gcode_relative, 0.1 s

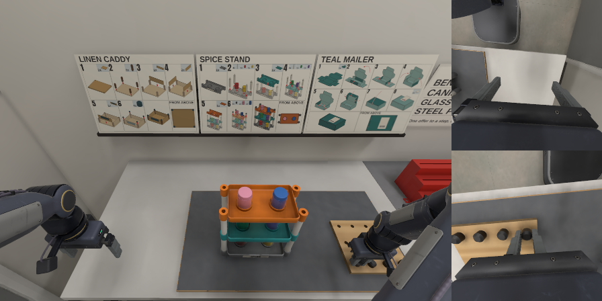R 341 -442 48, 0 1 -100, 0 100 1, 22. L 299 347 218, 0 0 -100, 0 100 0, 110. Base. Head 0 41. Camera 57 -1 788, 75 0 -66, 0 -100 0

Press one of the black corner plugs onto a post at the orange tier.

T1 G91 G1 X0.3 Y2.2 Z22.0 A0.0 B0.0 C0.0 S0.0
